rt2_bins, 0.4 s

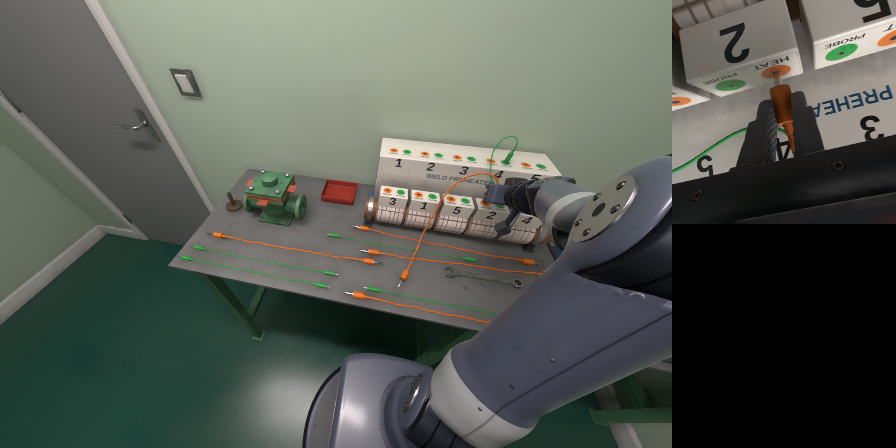R 597 -171 1024, 77 0 -63, 0 100 0, 15. Base. Head 12 48. Camera 17 170 1453, 65 14 -74, 21 -98 0

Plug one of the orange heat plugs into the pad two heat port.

0 128 128 109 128 128 128 255 128 128 128 128 128
